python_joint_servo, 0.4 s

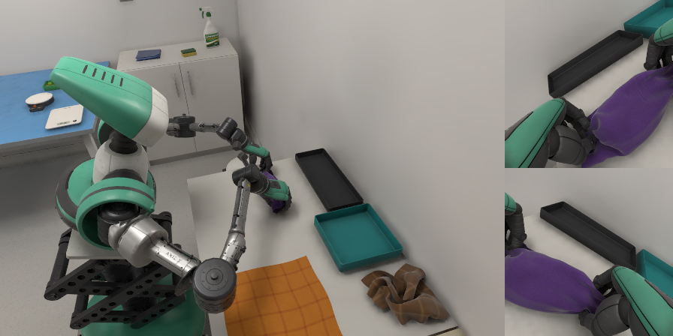R joints 94 50 -74 122 51 -75 71, 554 -78 18, -1 17 -99, 100 6 0, 13, tips 15 34 123, 21 62 125, 4 63 125, -12 58 121, -28 61 109. L joints 71 44 -50 124 43 -86 61, 548 85 18, -1 -18 -98, -100 5 0, 0, tips 16 -46 121, 20 -59 125, 4 -58 125, -12 -53 122, -27 -55 110. Torso joints 87. Base. Camera 333 -831 802, 15 77 -63, 97 -24 -5
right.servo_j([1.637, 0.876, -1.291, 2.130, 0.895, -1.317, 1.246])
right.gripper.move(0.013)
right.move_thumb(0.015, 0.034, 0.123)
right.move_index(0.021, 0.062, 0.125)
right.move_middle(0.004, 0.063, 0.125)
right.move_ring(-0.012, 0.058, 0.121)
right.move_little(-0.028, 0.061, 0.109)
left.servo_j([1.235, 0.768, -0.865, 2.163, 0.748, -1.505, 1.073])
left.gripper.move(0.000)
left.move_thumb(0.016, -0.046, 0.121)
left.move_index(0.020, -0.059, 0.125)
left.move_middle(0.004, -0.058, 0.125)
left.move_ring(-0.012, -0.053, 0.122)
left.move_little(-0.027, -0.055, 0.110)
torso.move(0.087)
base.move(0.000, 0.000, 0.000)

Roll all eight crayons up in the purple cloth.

right.servo_j([1.636, 0.876, -1.292, 2.129, 0.893, -1.316, 1.247])
right.gripper.move(0.000)
right.move_thumb(0.016, 0.038, 0.122)
right.move_index(0.020, 0.059, 0.124)
right.move_middle(0.004, 0.062, 0.125)
right.move_ring(-0.013, 0.058, 0.121)
left.servo_j([1.235, 0.767, -0.865, 2.162, 0.748, -1.505, 1.073])
left.move_thumb(0.018, -0.063, 0.113)
left.move_index(0.020, -0.044, 0.119)
left.move_middle(0.004, -0.052, 0.122)
